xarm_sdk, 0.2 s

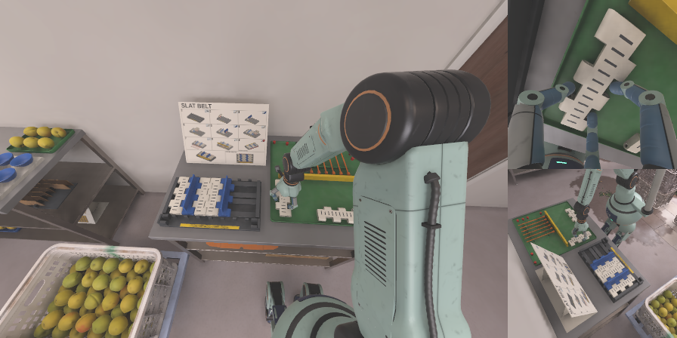R 403 90 824, 0 0 -100, -2 -100 0, 60, tips 0 -38 147, 33 19 146, -33 19 147. Base. Head 2 53. Camera 49 213 1498, 61 2 -80, 4 -100 0
arm.set_servo_cartesian([402.7, 90.1, 824.4, -179.8, -0.1, -1.1])
arm.set_gripper_position(358)
arm.move_thumb(0.0, -37.9, 146.8)
arm.move_index(32.8, 18.9, 146.4)
arm.move_middle(-33.0, 18.9, 146.5)
base.move(0.0, 0.0, 0.0)
head.move(2.3, 52.6)

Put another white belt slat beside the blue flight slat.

arm.set_servo_cartesian([402.4, 90.0, 821.2, -179.8, -0.2, -1.1])
arm.move_thumb(0.0, -38.4, 146.7)
arm.move_index(32.5, 18.7, 146.3)
arm.move_middle(-33.1, 18.9, 146.4)
